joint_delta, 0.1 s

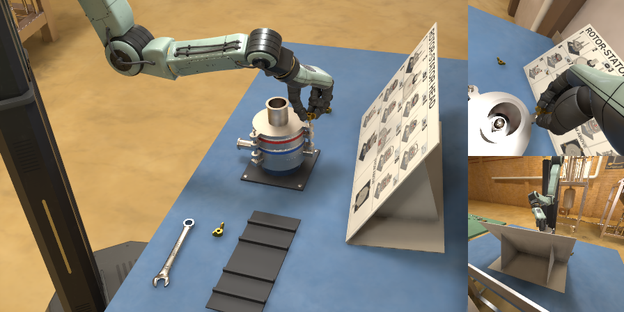R joints 40 14 90 28 -80 -50, 561 -264 187, 0 0 -100, 98 19 0, 9, tips 19 40 149, 31 68 150, 8 68 150, -13 52 67. Torso joints 840. Base. Camera 57 -1491 1110, 19 76 -62, 95 -31 -9

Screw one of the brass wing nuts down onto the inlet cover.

R500501500500500500491t502511497i498493497m500496498r500499501 B500500500
